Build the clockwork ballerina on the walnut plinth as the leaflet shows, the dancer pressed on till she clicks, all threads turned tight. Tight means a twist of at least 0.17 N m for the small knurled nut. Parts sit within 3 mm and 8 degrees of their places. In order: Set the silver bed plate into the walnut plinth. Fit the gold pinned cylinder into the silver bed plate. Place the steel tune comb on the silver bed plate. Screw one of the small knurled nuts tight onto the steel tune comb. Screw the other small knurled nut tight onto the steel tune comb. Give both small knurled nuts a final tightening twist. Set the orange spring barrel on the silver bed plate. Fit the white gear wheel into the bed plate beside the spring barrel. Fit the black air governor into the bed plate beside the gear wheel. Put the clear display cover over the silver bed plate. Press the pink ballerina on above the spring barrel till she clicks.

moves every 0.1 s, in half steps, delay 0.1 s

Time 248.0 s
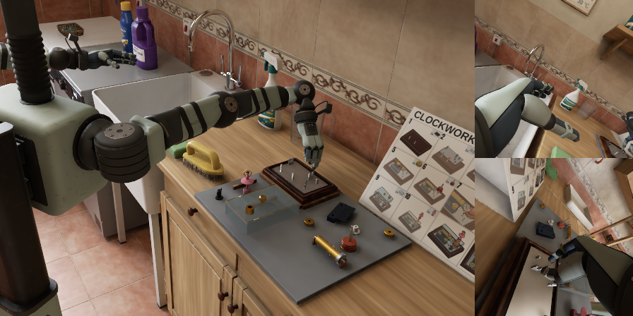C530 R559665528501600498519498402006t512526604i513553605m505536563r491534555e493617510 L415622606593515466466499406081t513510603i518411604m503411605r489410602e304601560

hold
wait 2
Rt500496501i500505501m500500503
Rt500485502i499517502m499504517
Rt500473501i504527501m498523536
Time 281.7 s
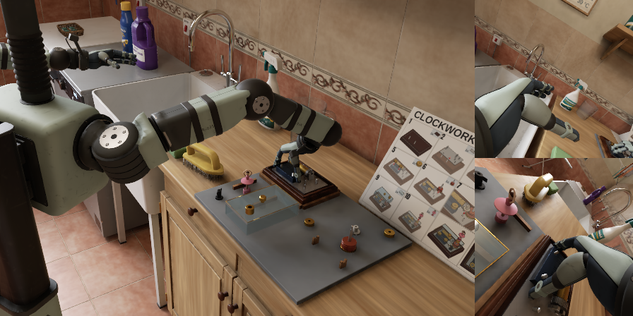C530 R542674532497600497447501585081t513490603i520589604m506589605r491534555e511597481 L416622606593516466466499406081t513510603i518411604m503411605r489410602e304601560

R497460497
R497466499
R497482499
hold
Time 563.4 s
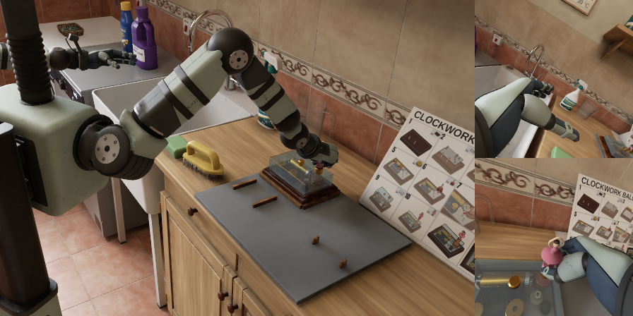C530 R562661522500585553600497503013t513525605i521549605m505551605r491536547e499567471 L415622606593516466466499406081t513510603i518411604m503411605r489410602e304601560

hold
R499506498
R499502498
R499500498
R499500498
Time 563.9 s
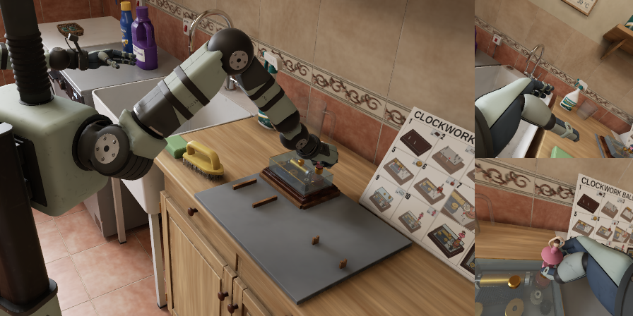C530 R562661522501585553600497503013t513525605i521550605m505551605r491536547e499568471 L415622606593515466466499406081t513510603i518411604m503411605r489410602e304601560

hold
hold
hold
R499500498
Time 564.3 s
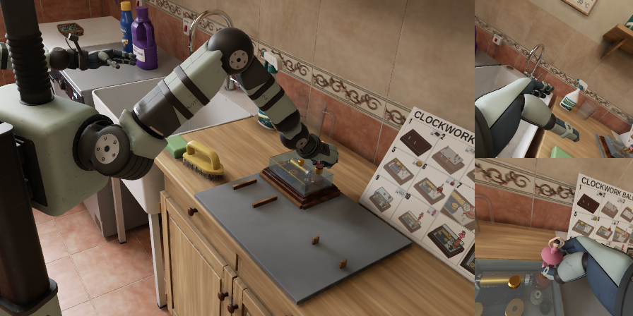C530 R562661522500585553600498503013t513525605i521550605m505551605r491536547e499568471 L415622606593516466466499406081t513510603i518411604m503411605r489410602e304601560

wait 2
Rt501513496i498494498m500496498
Rt500501500i500499500m500499500
Rt500499500i500501500m500501500
hold
Rt500500499i500501500m500501500
Rt500499500m500501500
Rt500496500i500505500m500505500
Rt500493500i499510499m500510500r500499504
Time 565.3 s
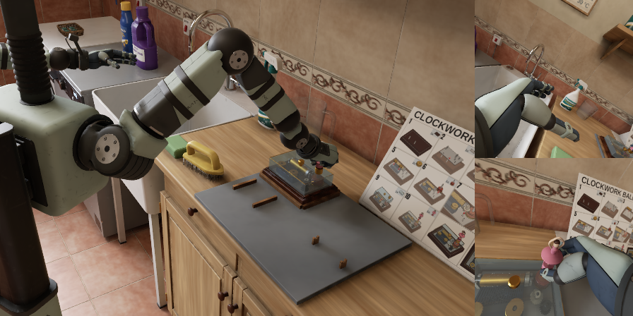C530 R562661522500585553600498503017t513522605i521552606m505553605r491536547e499568471 L415622606593516466466499406081t513510603i518411604m503411605r489410602e304601560

Rt500495500
Rt500498500i499505500m500504500r500499504
Rr500499504
Rr500499504
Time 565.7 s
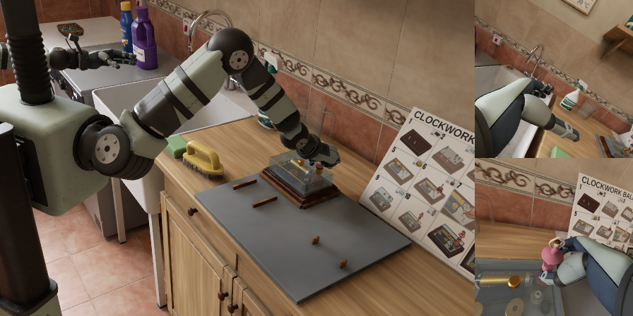C530 R562661522500585553600498503032t513517605i520561605m505562605r491535551e499568471 L415622606593516466466499406081t513510603i518411604m503411605r489410602e304601560

hold
hold
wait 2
R499490492
R498476484
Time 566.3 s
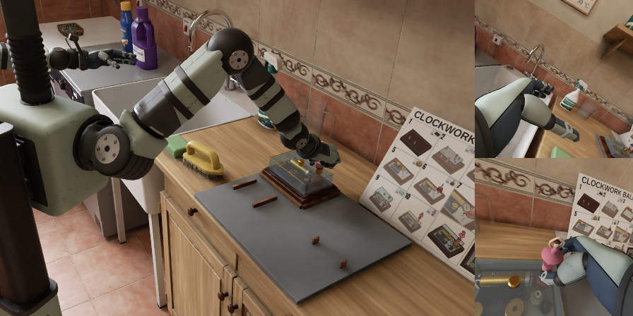C530 R562661522500585553600498503031t513517605i520561605m505561605r491534555e499568471 L415622606593516466466499406081t513510603i518411604m503411605r489410602e304601560

R497456471
R498438458
R491430445500490500500
R477438434500476500500e466464458
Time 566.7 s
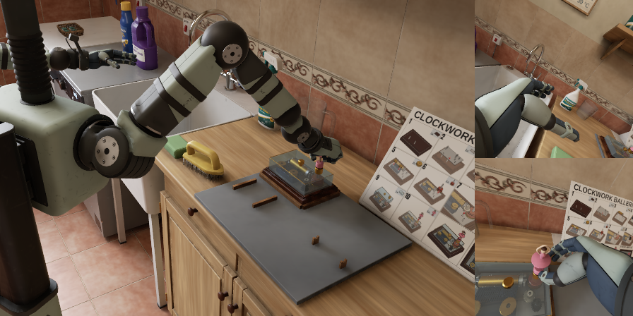C530 R562652517500585553600498503031t513517605i520561605m505561605r491534555e495562465 L416622606593516466466499406081t513510603i518411604m503411605r489410602e304601560

R467450429500468500500e468472474
R464460433500464500500e477480481
R461468436498464501500e486488482
R462470438498466501500e491494489
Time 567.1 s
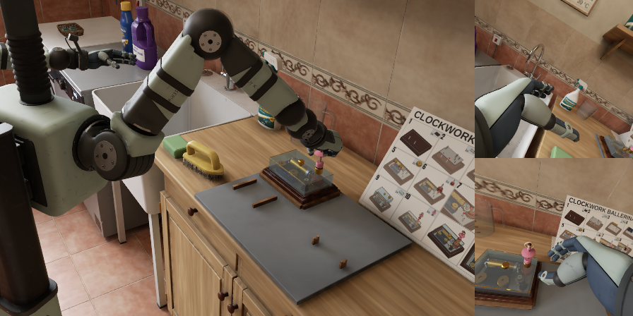C530 R556641503489585552597498523031t513517605i520561605m505561605r491534555e488556458 L415622606593515466466499406081t513510603i518411604m503411605r489410602e304601560

R465474445500472500500e495498493
R470478454500478500500e499500498
R481484469500486500500e501500502
R491494484e503502503
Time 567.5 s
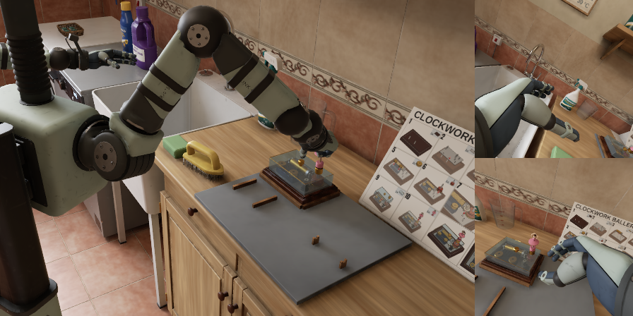C530 R549636491479585549590498543031t513517605i520561605m505561605r491534555e486554456 L415622606593516466466499406081t513510603i518411604m503411605r489410602e304601560

hold
R499500498
hold
hold
